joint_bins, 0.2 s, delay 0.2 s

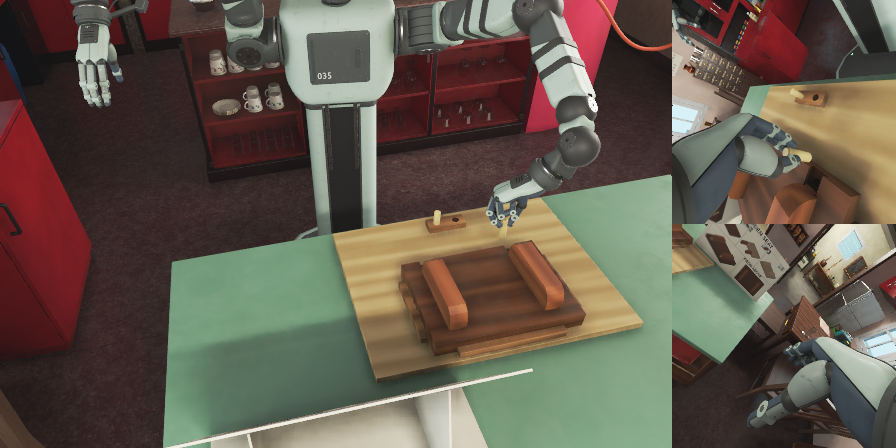R joints 158 -3 -83 105 -76 -28 -14, 371 -441 357, 0 0 -100, 100 0 0, 81, tips 13 -10 103, 18 89 104, 3 90 105, -11 90 102. L joints 124 37 7 73 -17 -64 -114, 524 314 100, 11 -2 -99, 21 98 0, 6, tips 13 -30 104, 20 -48 105, 6 -50 105, -8 -35 48. Torso joints 668. Base. Camera 1311 -8 798, -76 -2 -65, 2 100 -5

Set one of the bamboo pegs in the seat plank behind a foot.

128 128 128 128 128 128 128 255 128 128 128 128 128 128 128 128 128 128 128 128 118 128 135 116 127 123 128 0 128 128 128 128 128 128 128 128 128 128 128 128 128 128 128 128
